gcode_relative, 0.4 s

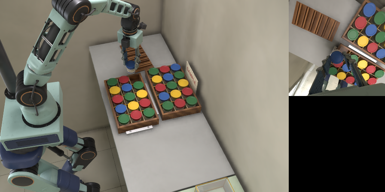R 427 248 124, -1 1 -100, 78 -62 -1, 47. Base. Camera 294 -837 1130, 12 65 -75, 98 -18 0

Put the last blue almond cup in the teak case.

G91 G1 X10.1 Y-27.5 Z0.0 A0.0 B0.0 C0.0 S43.8
